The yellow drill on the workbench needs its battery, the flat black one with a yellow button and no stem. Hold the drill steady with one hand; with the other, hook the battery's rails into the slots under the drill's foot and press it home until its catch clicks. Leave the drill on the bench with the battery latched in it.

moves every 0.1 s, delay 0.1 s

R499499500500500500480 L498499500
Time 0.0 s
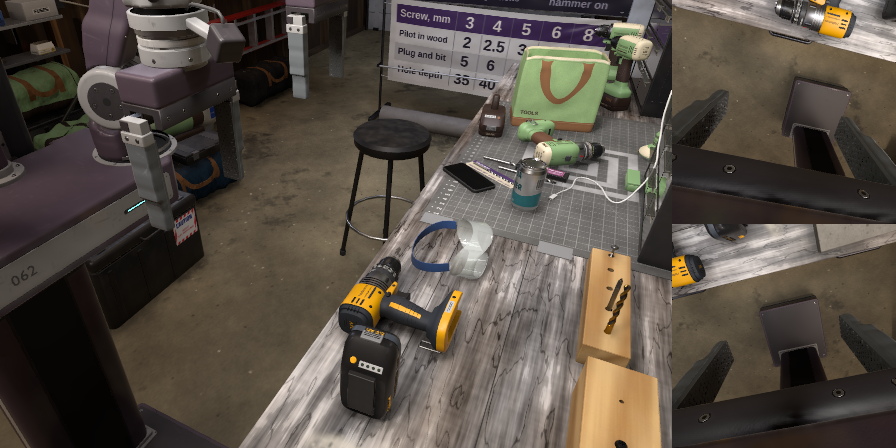C534 R462572368500600500456500410110e399505369 L493565446500600500456500410110e430500451

R508510500499500498500
R523526499498499496500
R533537499497498494500
R537539499497498493500
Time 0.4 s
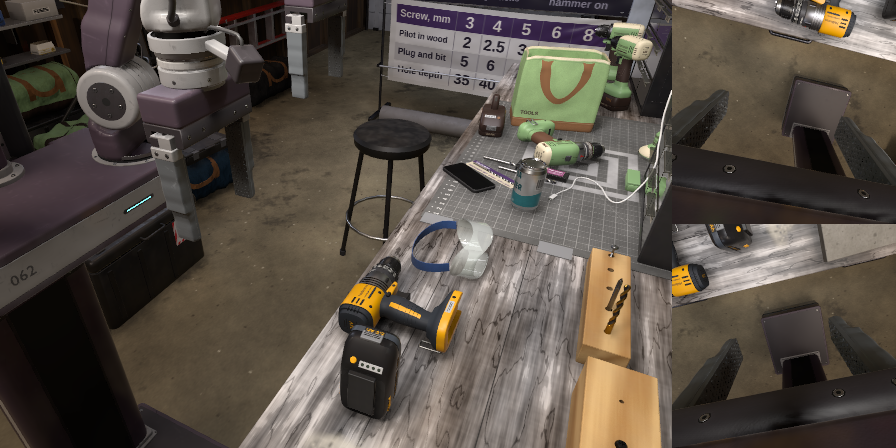C534 R473583368505600497457499410090e404508369 L493565446500600500456500410110e430500451

R537539499497498492500
R537539499497498492500
R536539499497498492500
R536538499497498492500
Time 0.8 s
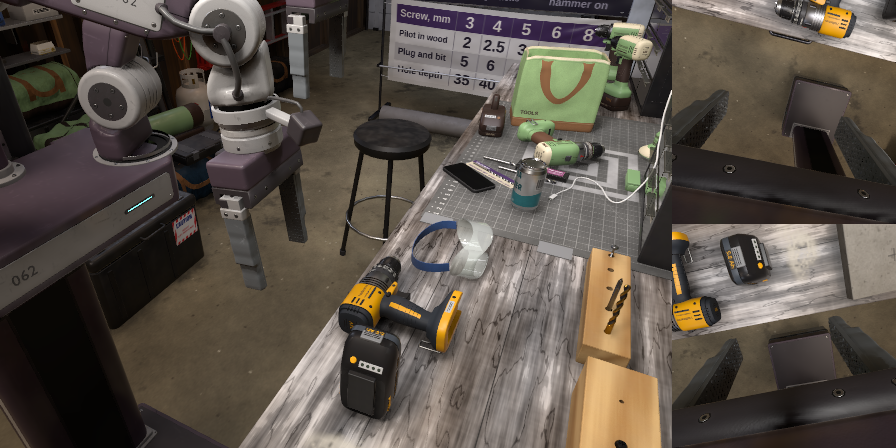C534 R489600368515599493460500408090e415516370 L493565446500600500456500410110e430500451

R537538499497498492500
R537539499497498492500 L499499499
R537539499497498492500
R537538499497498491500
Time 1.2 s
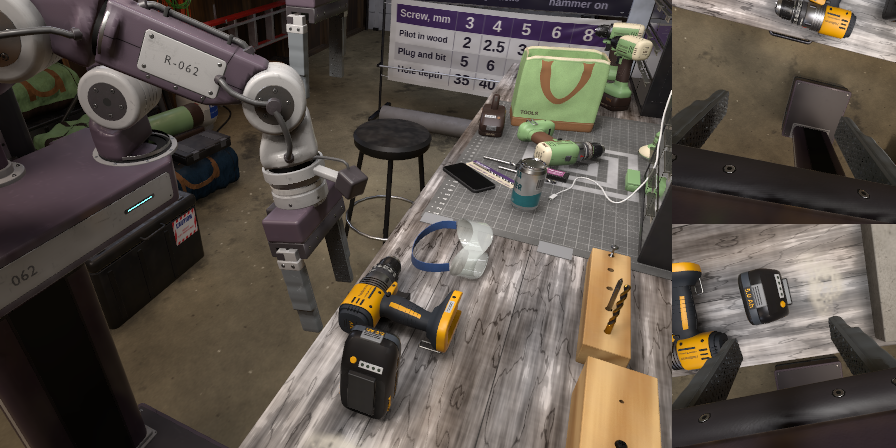C534 R504617368524597490462499407090e426529372 L493565446500600500456500410110e430500451

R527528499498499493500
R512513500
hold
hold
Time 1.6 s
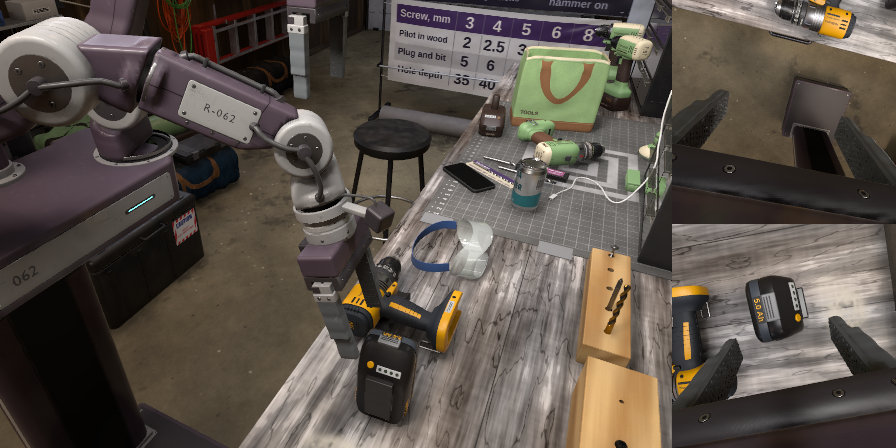C534 R510623368528595489463500407090e430536372 L493565446500600500456500410110e430500451

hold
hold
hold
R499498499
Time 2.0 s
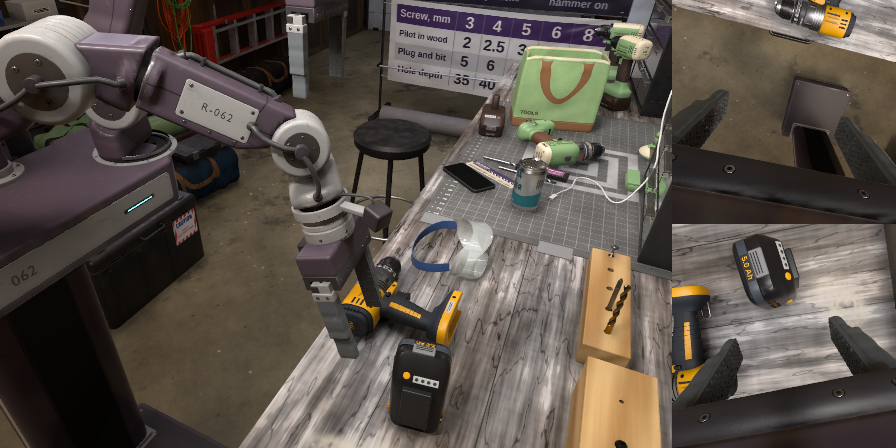C534 R510623368528595489463500407090e430536372 L493565446500600500456500410110e430500451

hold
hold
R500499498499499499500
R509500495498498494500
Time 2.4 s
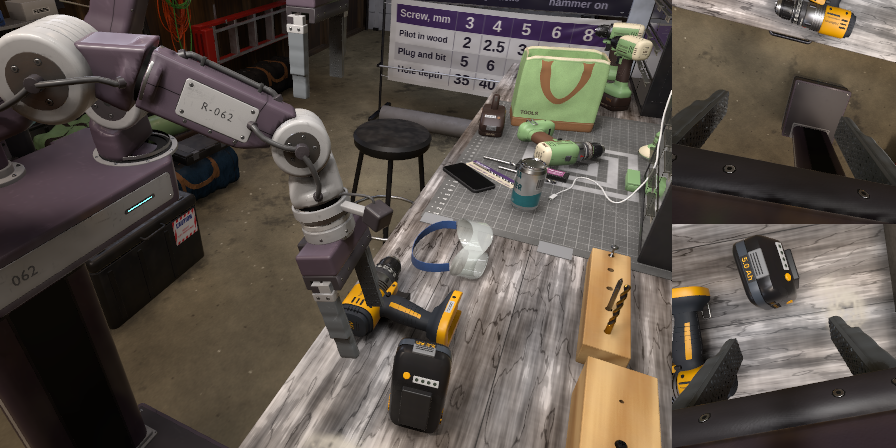C534 R510622368529595488463500407090e430536372 L493565446500600500456500410110e430500451

R518501491497496489500
R523502489496495487500
R524501489495495486500
R525500490495495486500
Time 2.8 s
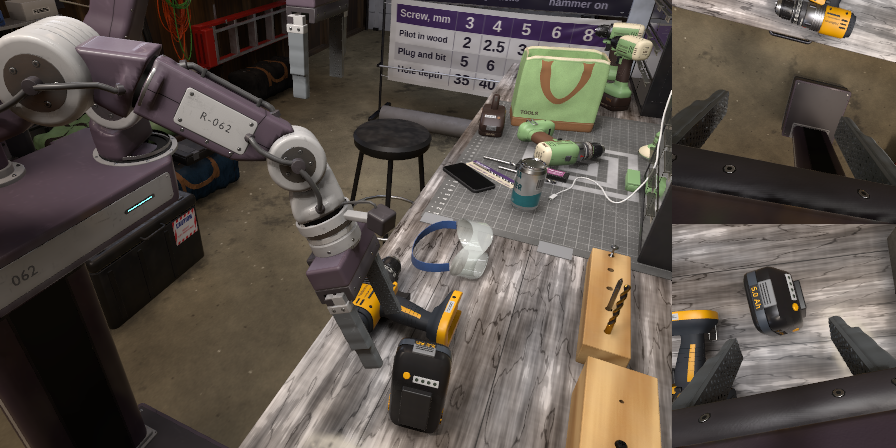C534 R519623364545588486469500405090e430537371 L493565446500600500456500410110e430500451

R522500491495495487500
R514500495497496491500
hold
hold
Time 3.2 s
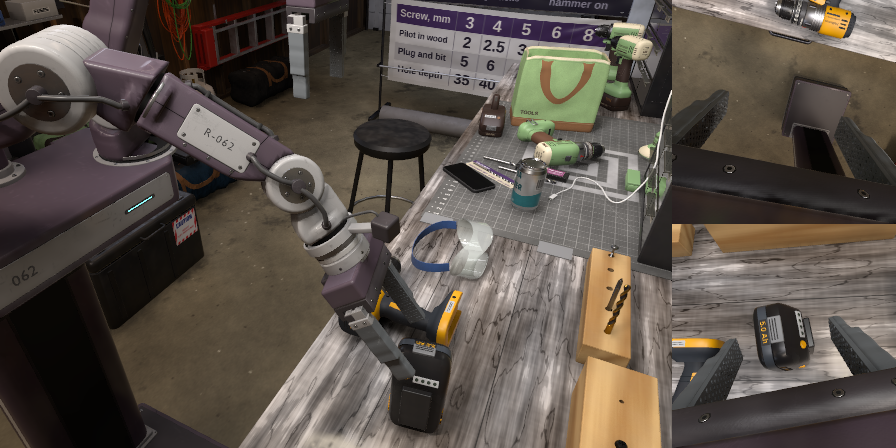C534 R526624362556581485474500403090e431538370 L493565446500600500456500410110e430500451

hold
hold
hold
R498499499
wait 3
R502513499500502500500
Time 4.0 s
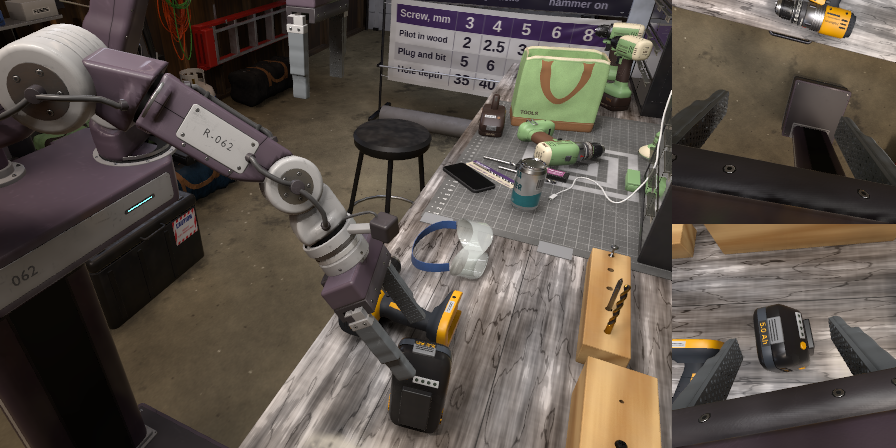C534 R526624362557581485474500403090e431538370 L493565446500600500456500410110e430500451

R505528499
R507532498500502500500
R508527498500501499500
R508524497
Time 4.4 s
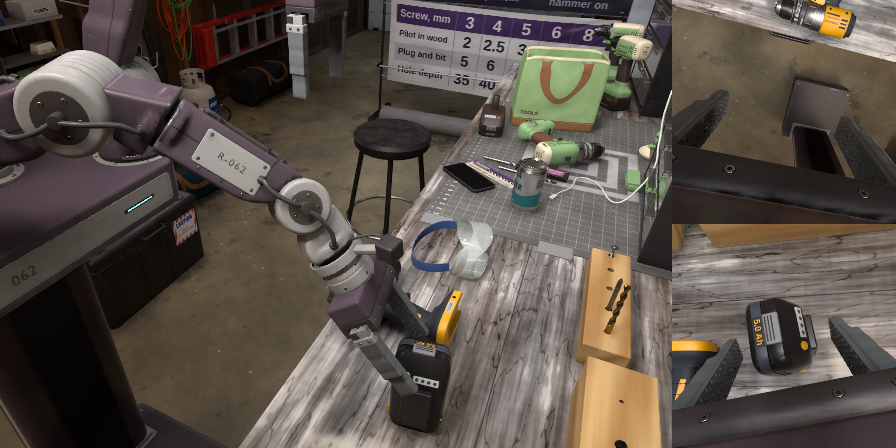C534 R529634361556581483471500404090e435549371 L493565446500600500456500410110e430500451

R507523497
R507523497
R507522497
R504513498
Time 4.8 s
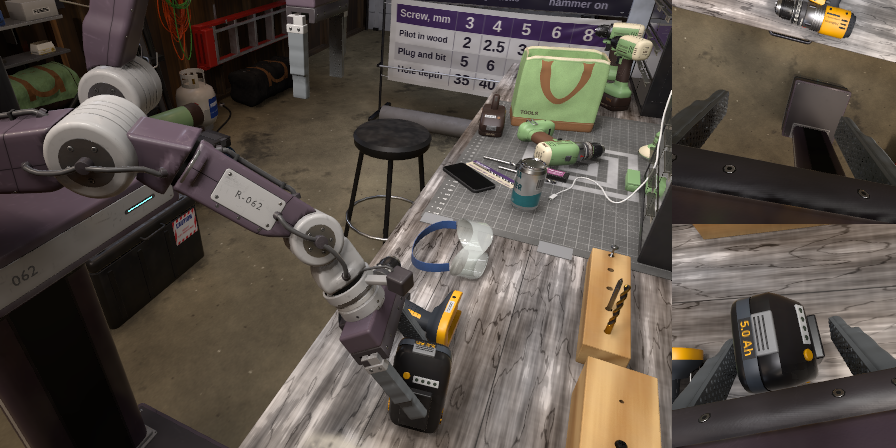C534 R532645360556581483472500404090e438561370 L493565446500600500456500410110e430500451

hold
R499499500
R498499500500500500460
R498499500500500500460
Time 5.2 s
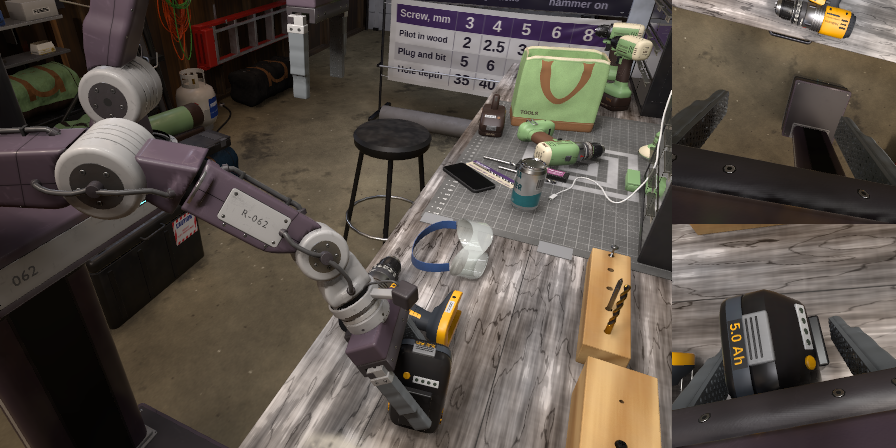C534 R533647360556581483472500404090e438563370 L493565446500600500456500410110e430500451

R499499500500500500460
R499499500500500500460
R499499500500500500490
R498499500500500500490
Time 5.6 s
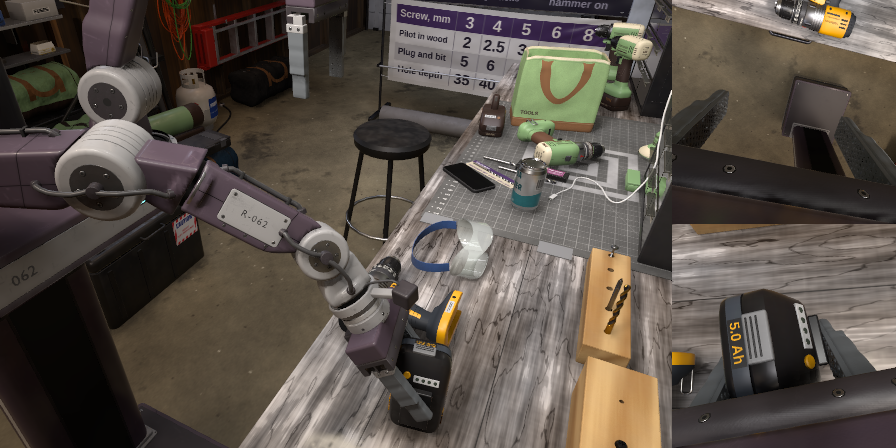C534 R533647360556581483472500404066e438563370 L493565446500600500456500410110e430500451

R499498500500500500490
R499490500
R499482499
R499475500
R497475500
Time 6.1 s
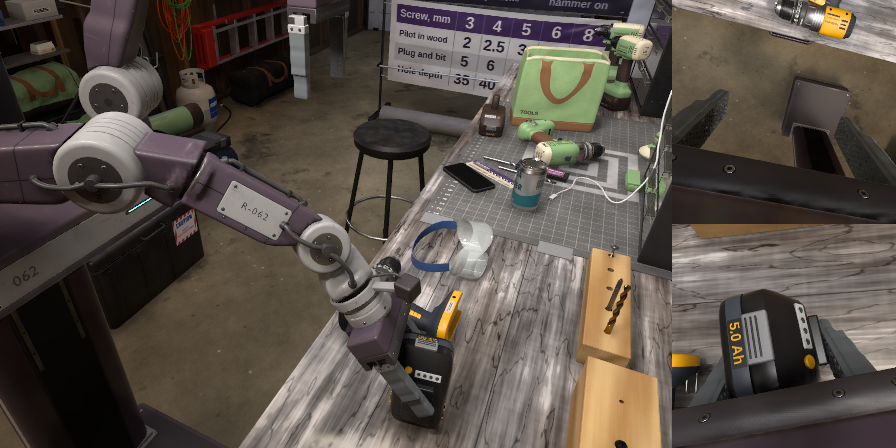C534 R534642360556581483472500404066e437559370 L494565446500600500456500410110e429500451

R497482500
hold
hold
hold
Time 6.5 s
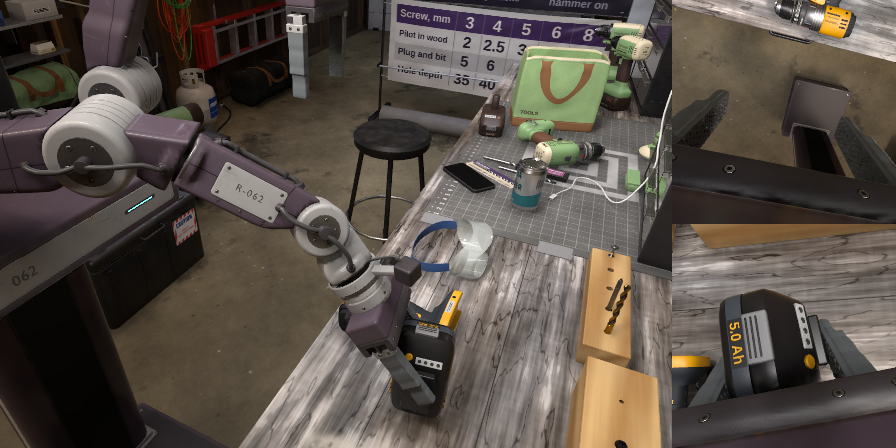C534 R533638360556581483472500404066e437556370 L493565446500600500456500410110e429500451

hold
R494498498502492500500
R489498495503485500500
R489498493503485500500
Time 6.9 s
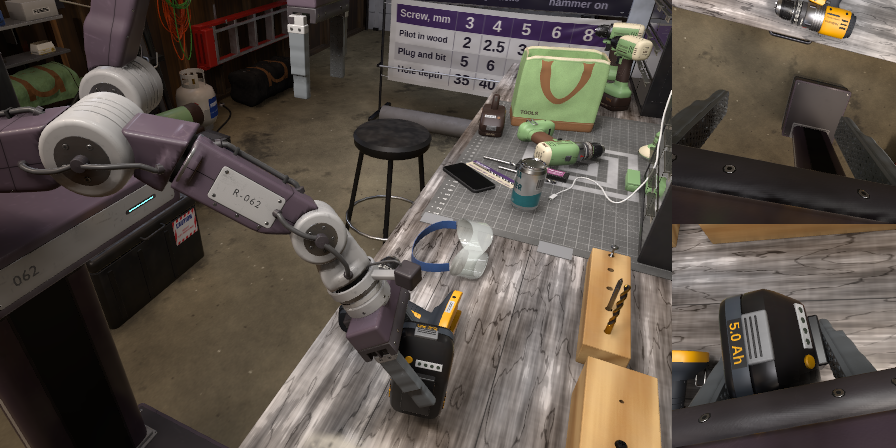C534 R532639359557582491482502402066e436553367 L493565447500600500456500410110e429500451

R490498494503489501500
R492498496502491500500
R494497496502491499500
R493497495501491500500
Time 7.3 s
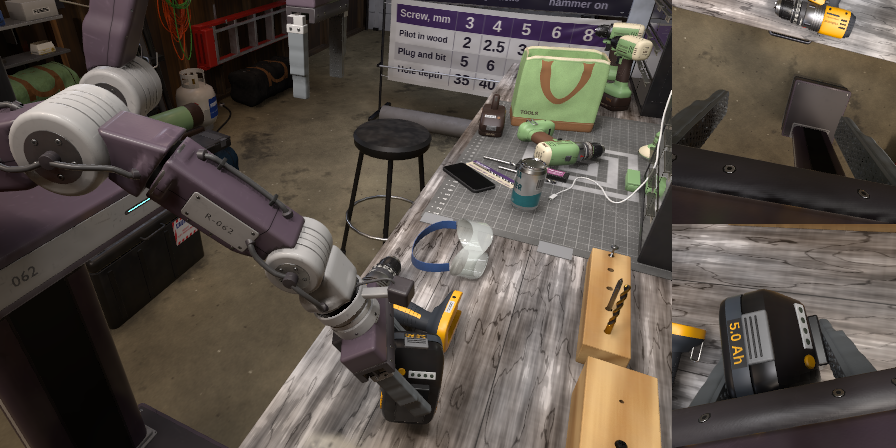C534 R529639357557582503499505400066e435550361 L493565446500600500456500410110e429500451

R492498495501491501500
R492498496502491500500
R493497496503490499500
R491497495503487499500
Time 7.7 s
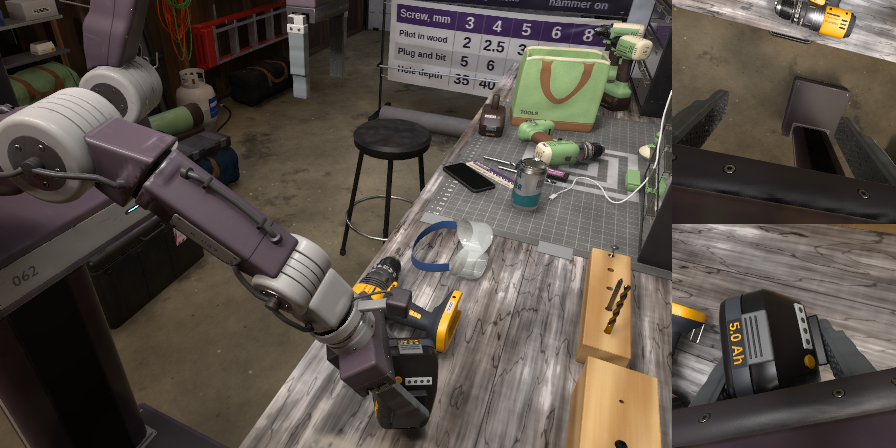C534 R527639356556582512511508401066e435550357 L493565446500600500456500410110e429500451

R488498493503484500500
R487498492503482500500
R487498492504481500500
R486499492504482500500
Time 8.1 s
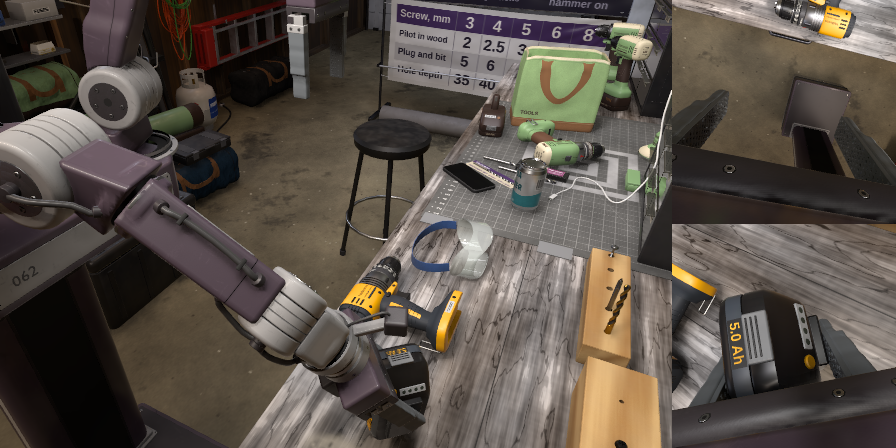C534 R522639352549581533539513409066e434554348 L493565446500600500456500410110e429500451

R486499493504483500500
R490499496502489500500
hold
hold
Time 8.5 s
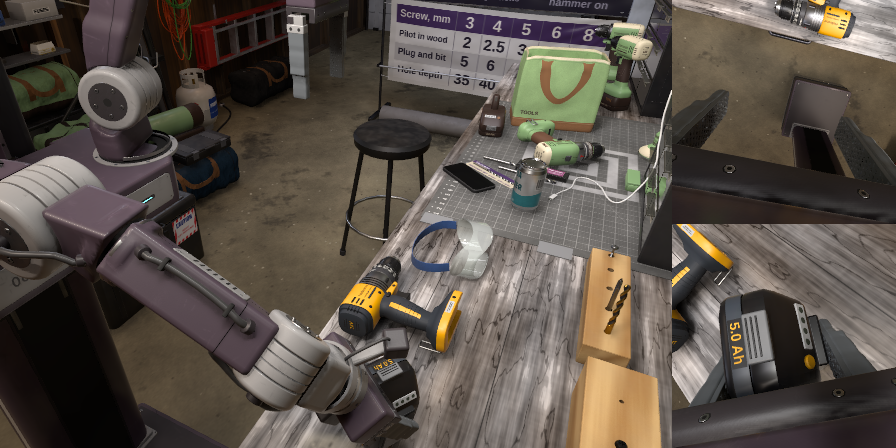C534 R519640351544580541550516415066e433561344 L493565446500600500456500410110e429500451

hold
hold
hold
R499507500
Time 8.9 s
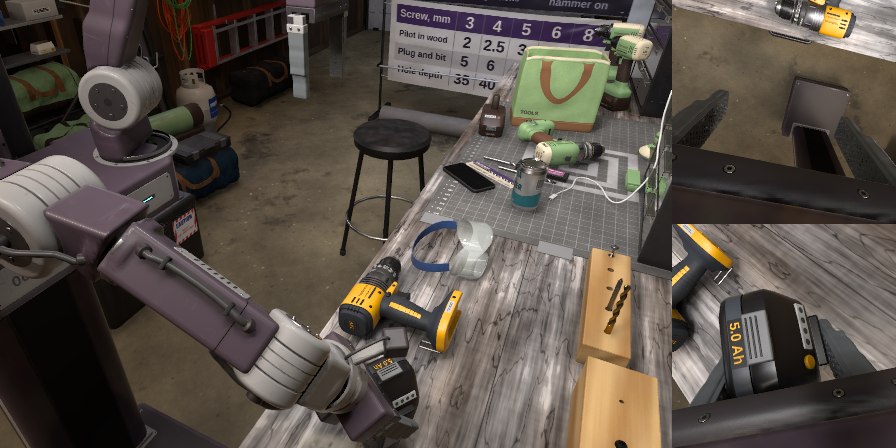C534 R520640351545580540550515415066e433561344 L493565446500600500456500410110e429500451

R499517500
R499517500
R499512500500500500524
R498505500
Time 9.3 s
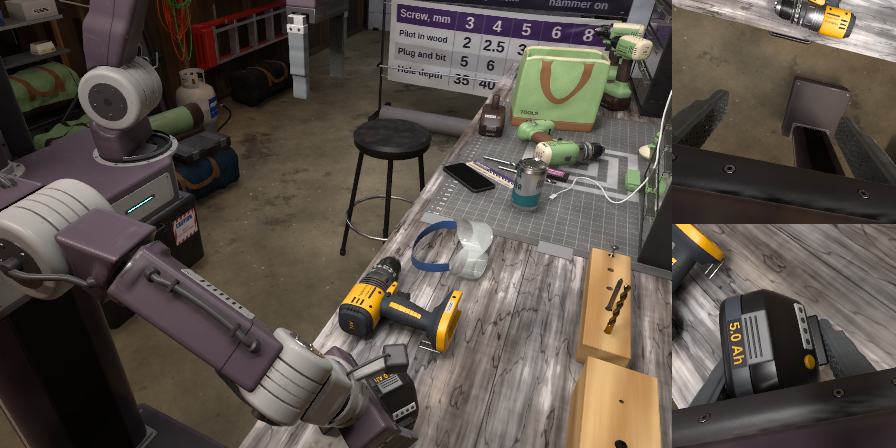C534 R520647351544580541550515415067e434569344 L493565446500600500456500410110e429500451

hold
hold
R497497499
R494480494
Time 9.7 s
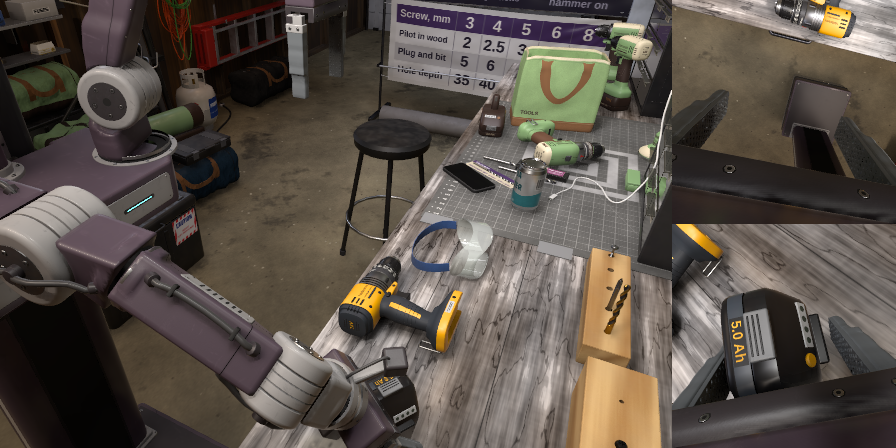C534 R520647351544580541550516415090e434569344 L493565446500600500456500410110e430500451

R489460488
R486450485500501500500
R485449486500502499510
R489454492499507498500
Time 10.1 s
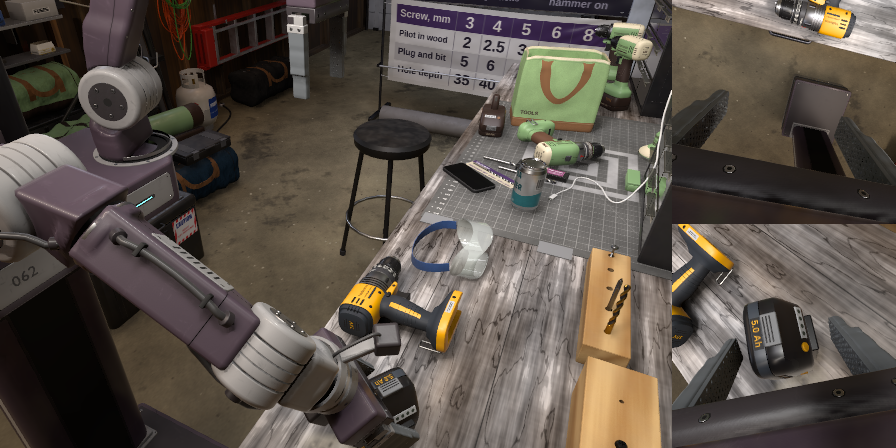C534 R516629345546579540548515414090e430550341 L493565446500600500456500410110e429500451

R495460499498512498500
R498466504497516498500
R499469506497517497500
R499471507497518497500
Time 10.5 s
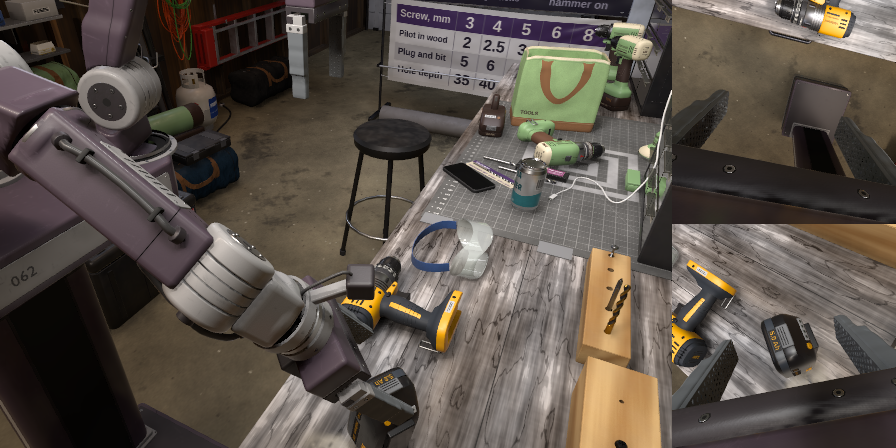C534 R515612346558578523526509404100e423530348 L493565446500600500456500410110e430500451

R498472506497518497500
R498474506496517497500
R498477505497517497500
R497485503497514498500
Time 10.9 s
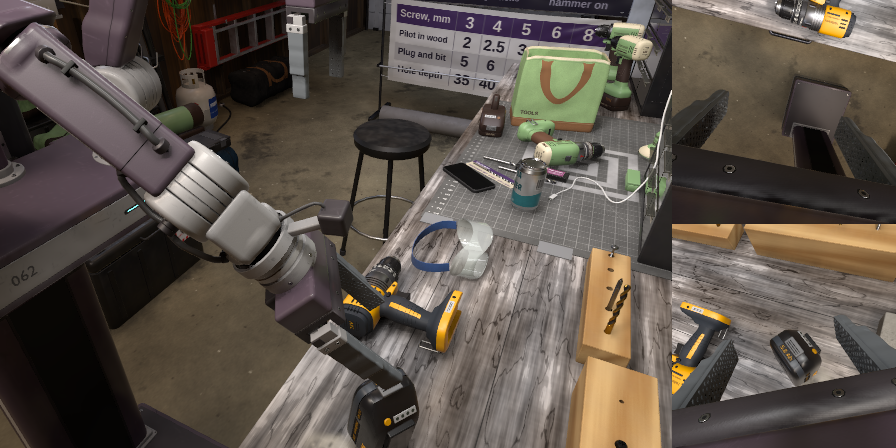C534 R514603348564576506504505400100e417519357 L493565446500600500456500410110e430500451

R497492502497511499500
R498493502498509498500
R500491503499509497500
R498495504500507499500
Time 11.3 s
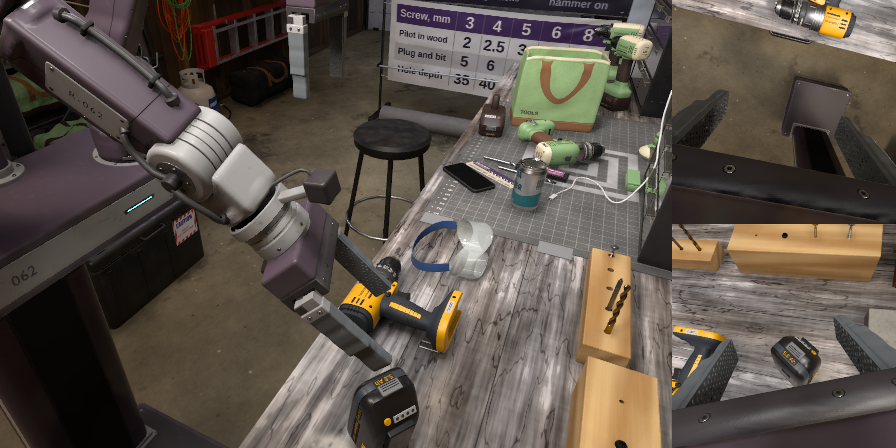C534 R514600349567574494489502401100e414516361 L493565446500600500456500410110e430501451

R496499503499507500500
R496499501499507500500
R498497500499506499500 L500502498500500500462
R499496500499506498500 L508517489500501499500
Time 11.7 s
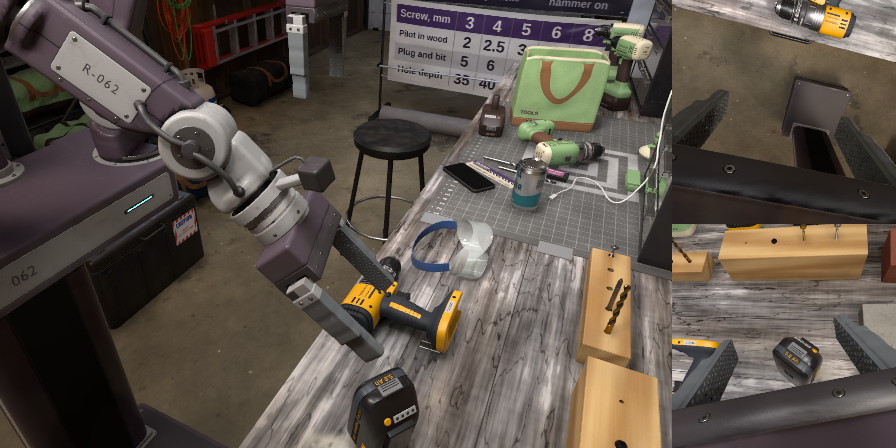C534 R513599350566574486479501402100e414515364 L494566446500600500456500410098e430501451

R501495502499506497500 L516533480499502498500
R500499503499507498500 L521541475498502497500
R498503503499508499500 L522543474498502497500
R498502502498509498500 L522543474499503497500
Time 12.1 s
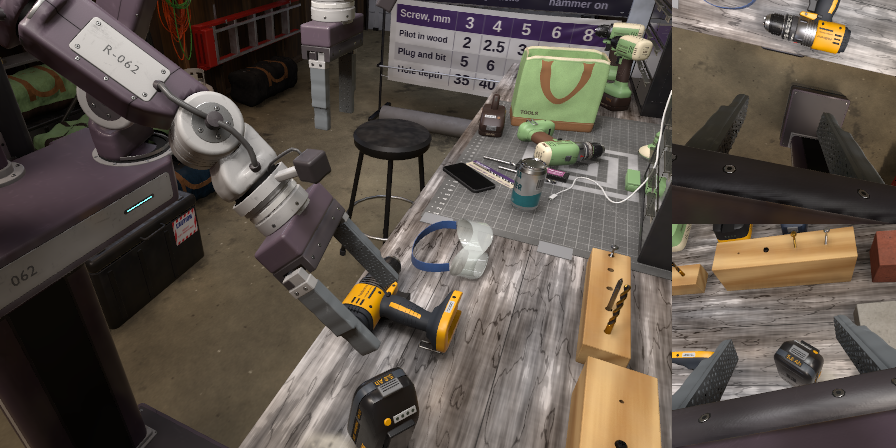C534 R514599351566572478469500405100e414516367 L503583436502600499453500412072e438504448

R499499502498510497500 L521542474499503496500
R499503503498513496500 L521542474498502496500
R497509504497516496500 L521542474498502496500
R497515505497518495500 L523542474498502496500
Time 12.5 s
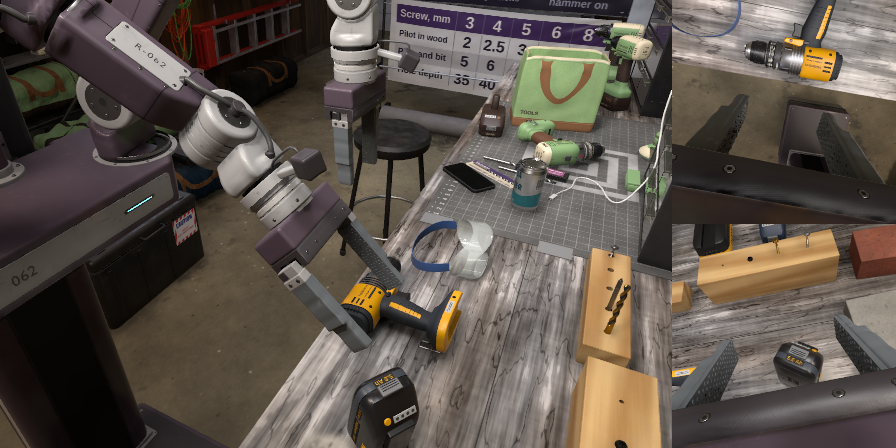C534 R513601353565568465454498411100e417518373 L511599426506600497451500413072e449511443

R497519506497518495500 L523542474498503496500
R497523506497518496500 L523542474498503496500
R495525506496518496500 L522542474498502497500
R495526506496518496500 L522542473498502497500
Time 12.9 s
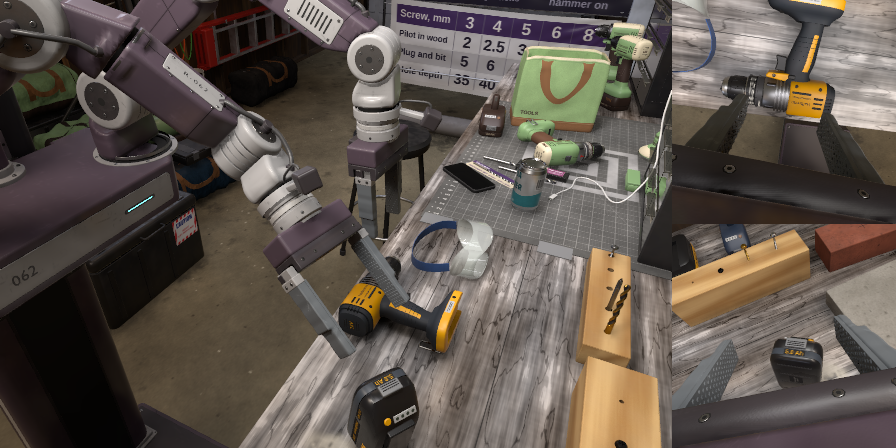C534 R513611355557562446432498427100e425529382 L521618416509599495448500415072e460522436

R495526506497518496500 L522542473498503496500
R495526506497518496500 L522542473498503496500
R495525506497516496500 L520540475498502496500
R496516504498510498500 L512525484
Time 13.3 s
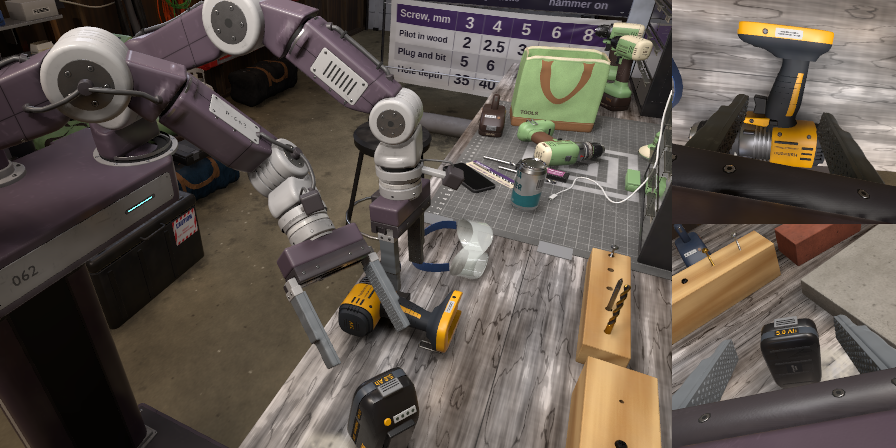C534 R511623358542556429414500449100e431547390 L532638404512599493444501417072e469539430

R497505501
L499499499
L498498500
hold
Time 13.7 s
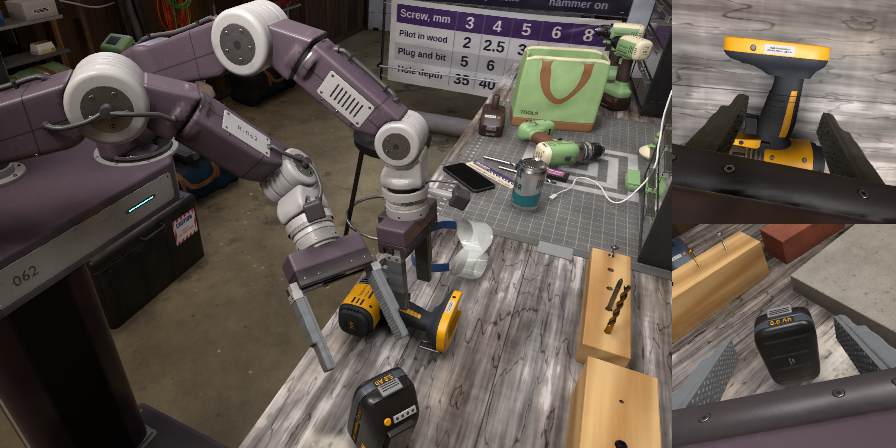C534 R511623358542556428414500450100e432550391 L532638404514599492444501417072e470541429

R502506494500499500500
R507518485500498500500
R510525480500497499500 L500507499
R510524480 L502522497
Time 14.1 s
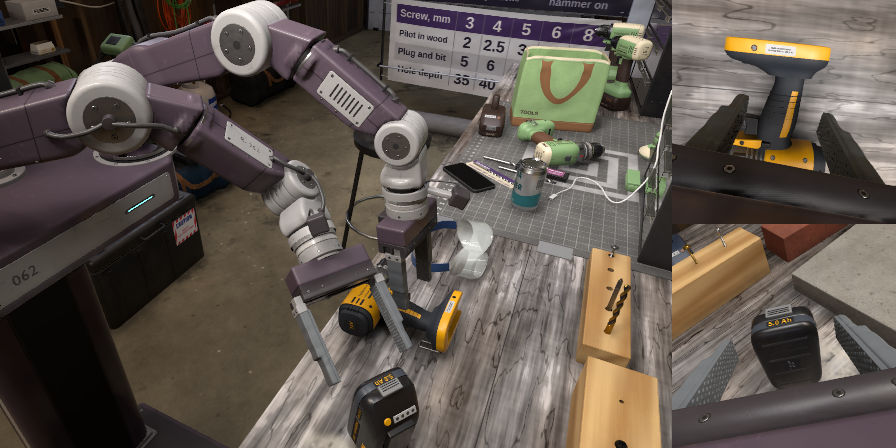C534 R514630353543555429415500448100e434555388 L533639404514599492444501417072e470542429

R509521482 L503531496
R509521484 L503530497
R508520485 L502527498
R508520485 L502526498
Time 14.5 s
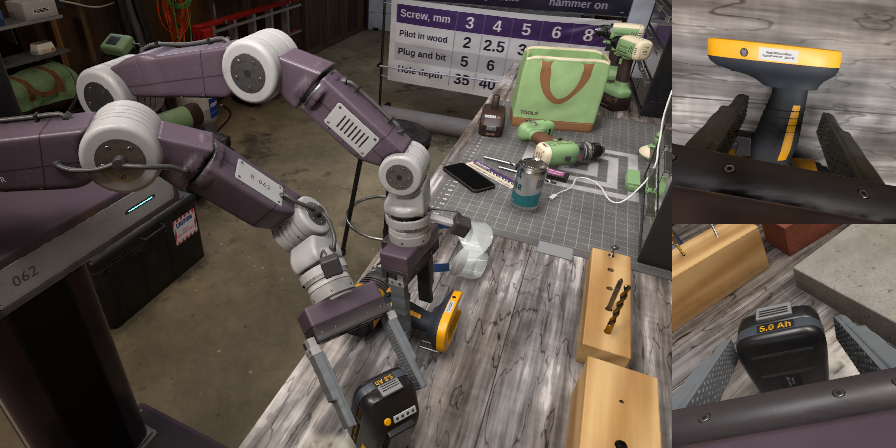C534 R519640346544555429415500448100e436565384 L535654402513599492444501417072e473553428

R505515488 L502519498
R502507494 L500509498
hold
hold
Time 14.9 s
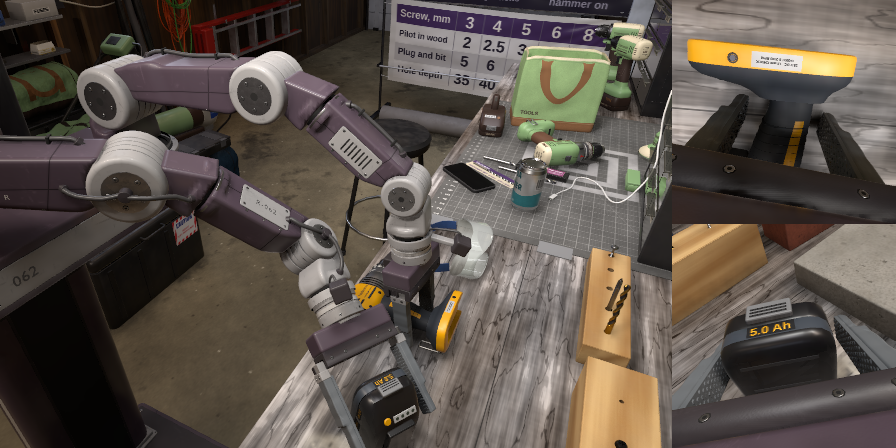C534 R520644343544555429415500447100e437571382 L535658402513599492444501417072e474558427

R498499500500500500460 L498498501500500500460
R498499499500500500460 L499499500500500500460
R498499499500500500460 L499499500500500500460
R498499499500500500460
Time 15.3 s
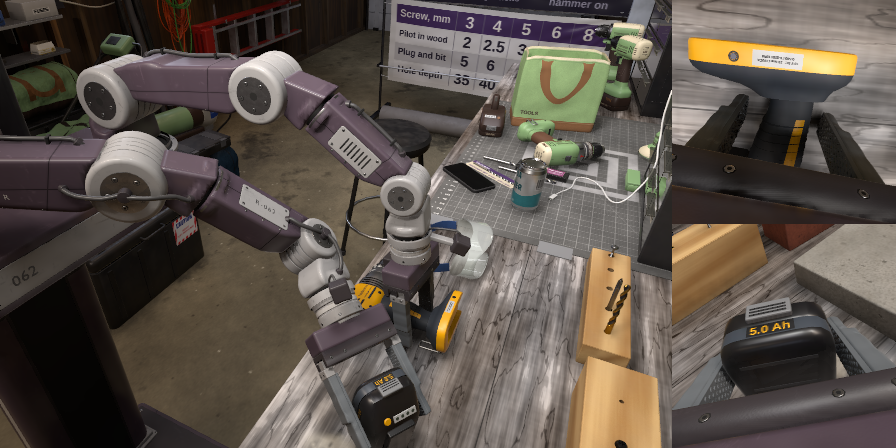C534 R520643343544555429415500447078e437571382 L535658402513599492444501417043e474558427

R498499499500500500490 L498498500500500499460
R498499499501500500490 L498498500500500499490
R498495499501500500490 L498498500500500500490
R498487499 L498498500501500500490
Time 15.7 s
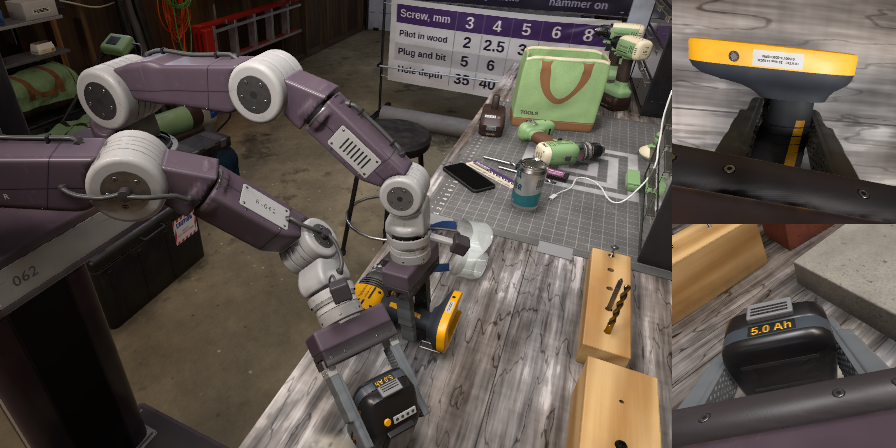C534 R520643343544556430415500447078e437570382 L535658402514599492444501417043e474558427

R499478500
R498475500
R498479501
R498488500
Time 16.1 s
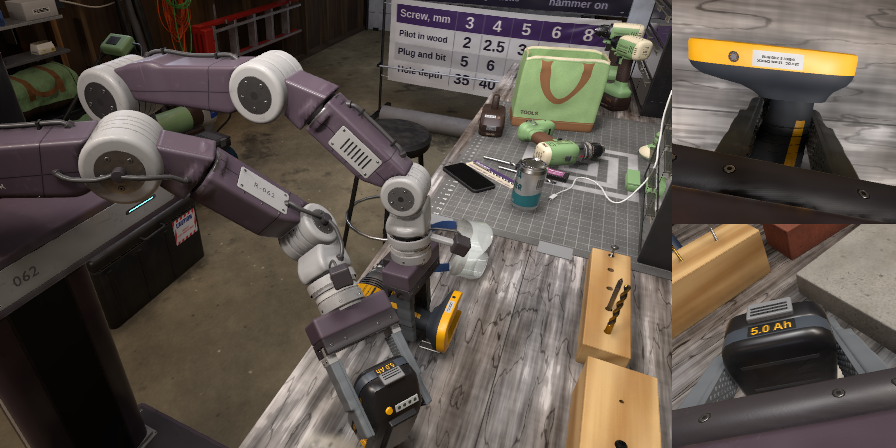C534 R520635344544556430415500447078e437563382 L535658402513599492444501417043e474558427

hold
hold
hold
R497497500
hold
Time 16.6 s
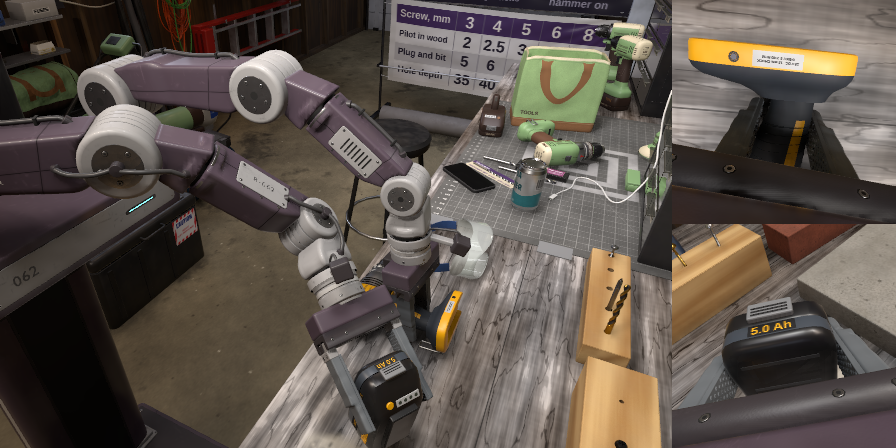C534 R520635343544556430415500447078e437562382 L535658402513599492444501417043e474558427

hold
L497496499
hold
hold
R497497500
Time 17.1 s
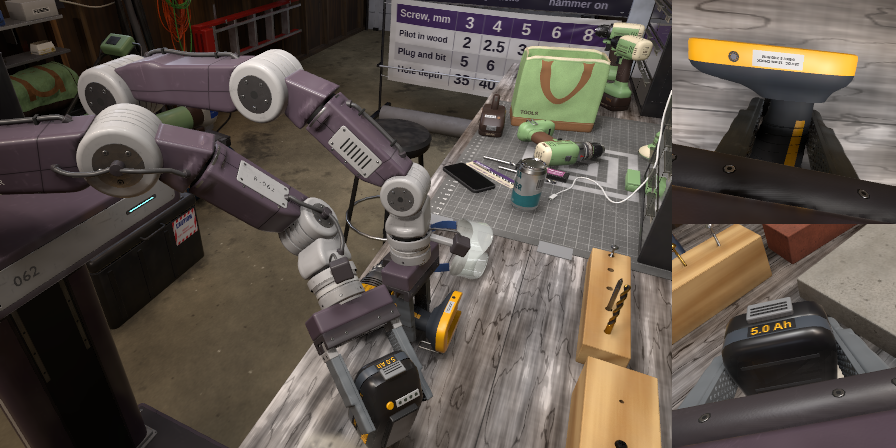C534 R520635343544556430415500447078e437562382 L535658402513599492444501417043e474557427

hold
hold
R497494501504497499500 L495496496500504499500
R496488503510493499500 L492495490499512498500
R493484505515491499500 L489493486499517497500
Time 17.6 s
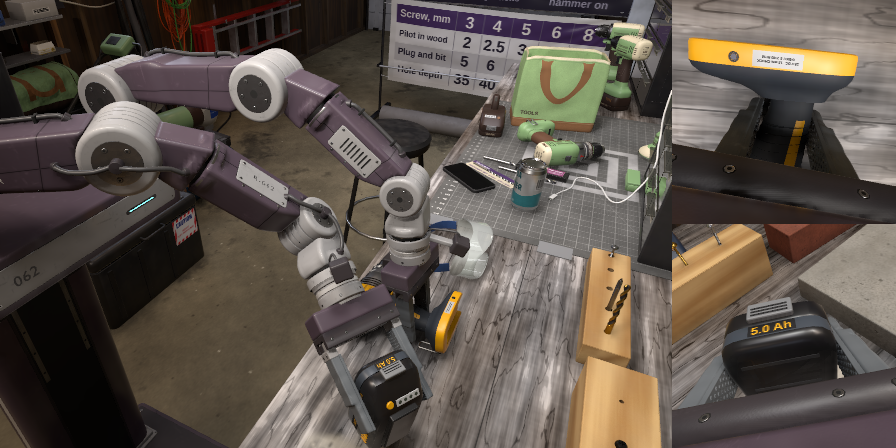C534 R520633344548560436418504443078e436555380 L534658400514599490438501422044e473556426

R491483506517491499500 L488492485499519497500
R492483506517491499500 L487492486499518498500
R493483506517491499500 L487493488499518499500
R493484506517491499500 L487491489499518499500
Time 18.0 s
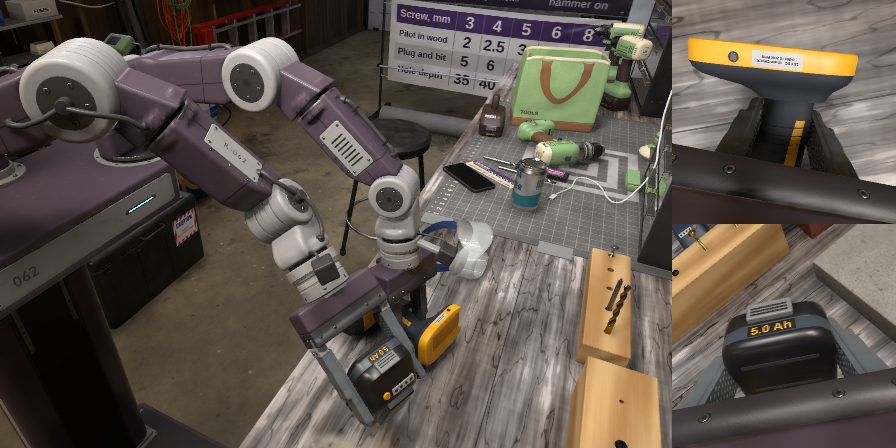C534 R518627347556572459427520435078e430537372 L530656394514598484419502442043e472552425

R492484506517491499500 L486491490499518499500
R490488506514492501500 L485491490499518498500
R490494506510494502500 L485492491498518499500
R492498506508496502500 L485493493498519499500
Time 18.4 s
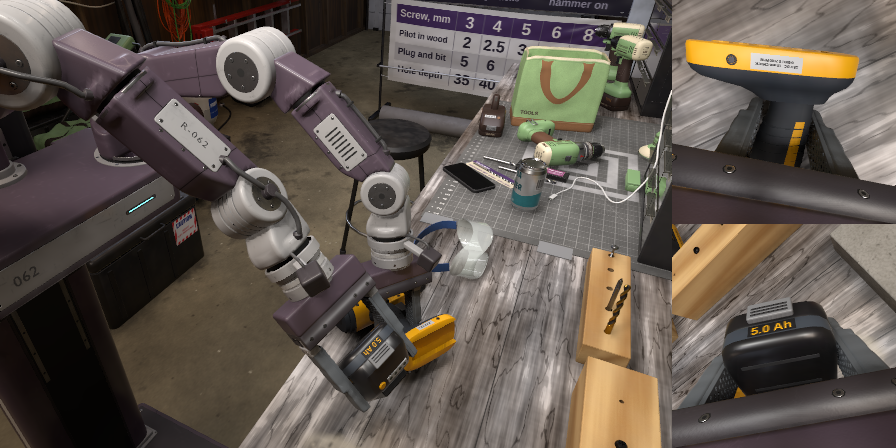C534 R515624349558579481433532433078e426529365 L525654389511597478406503466043e470548425

R495497506507496500500 L485493495498519499500
R498493504506496498500 L485493496498518500500
R500489501505497496500 L485493497498518500500
R498491497504499498500 L485493498499518500500
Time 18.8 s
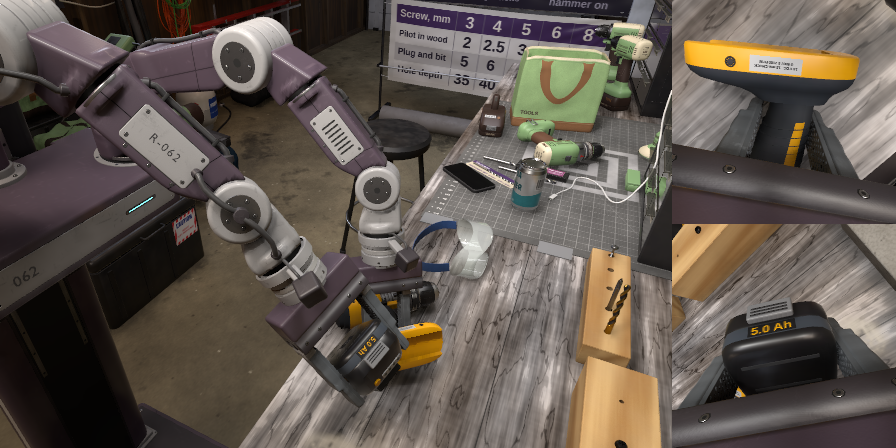C534 R515622351559580490437538432078e424527362 L520653387506596473401504490043e470545426

R494496497504499501500 L485493499499518499500
R492499500505498502500 L485494500498518500500
R493497502506497501500 L485494502498519501500
R497494505506496499500 L487493503498519500500
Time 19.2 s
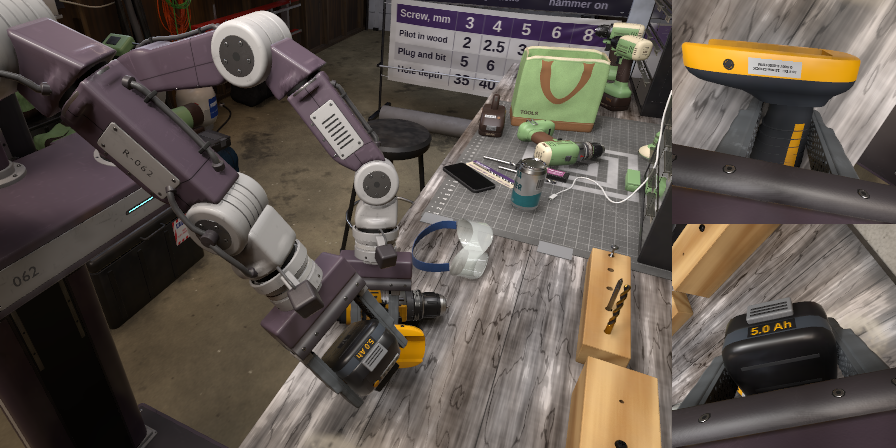C534 R513622350559581498438543434078e423526360 L514651387498595468402504521043e470544427

R501490505506495496500 L488493503498518500500
R500490505509494496500 L488493504498518501500
R496491506514492497500 L488494505498518501500
R493493507516491498500 L489494507499518500500
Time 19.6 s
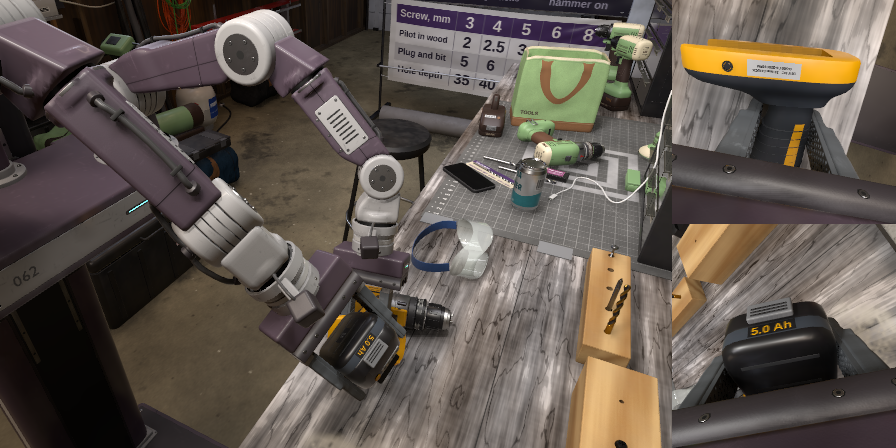C534 R514619352561578510445552435078e422526355 L510650388489594467410505543043e471545429

R492495506517490498500 L490494507499518500500
R491498506517490498500 L491494508499518501500
R490499507517490499500 L491495508499518501500
R490501507517490499500 L493494509498518501500
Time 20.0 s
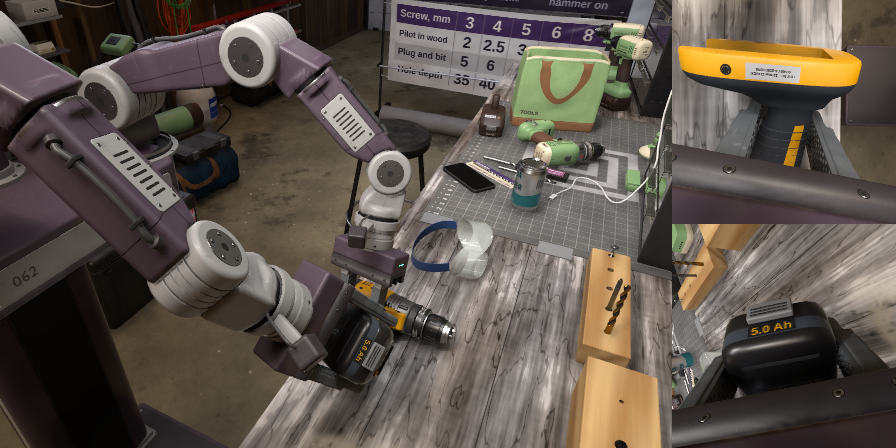C534 R511618355559570541456570443078e423531346 L506648392478592469427506568043e472546430

R490503507517490499500 L494494510498519502500
R490505506517491499500 L495495510499516501500
R490505506517491499500 L496496507500512501500
R491505506517491499500 L497497504500508500500
